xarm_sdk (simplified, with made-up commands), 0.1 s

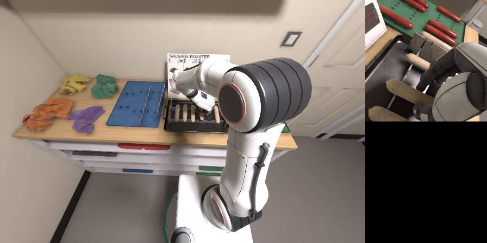R 561 69 932, 15 4 -99, 1 -100 -4, 21, tips 22 46 176, 34 88 178, 9 89 177, -14 61 80, -31 60 72. Base. Head 3 53. Camera 15 161 1535, 60 3 -80, 5 -100 0
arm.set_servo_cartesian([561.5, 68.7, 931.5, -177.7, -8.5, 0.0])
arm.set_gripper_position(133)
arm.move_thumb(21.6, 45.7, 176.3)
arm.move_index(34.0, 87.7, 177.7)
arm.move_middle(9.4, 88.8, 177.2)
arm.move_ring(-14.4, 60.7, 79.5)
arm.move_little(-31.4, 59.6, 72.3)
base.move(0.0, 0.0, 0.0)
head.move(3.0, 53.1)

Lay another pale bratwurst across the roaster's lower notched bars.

arm.set_servo_cartesian([562.2, 68.6, 909.4, -177.6, -9.0, 0.0])
arm.set_gripper_position(42)
arm.move_thumb(23.6, 56.7, 173.3)
arm.move_index(32.5, 82.9, 176.6)
arm.move_middle(9.1, 84.5, 175.7)
arm.move_ring(-14.6, 61.1, 79.1)
arm.move_little(-30.9, 59.6, 72.4)
base.move(0.1, 0.1, 0.0)
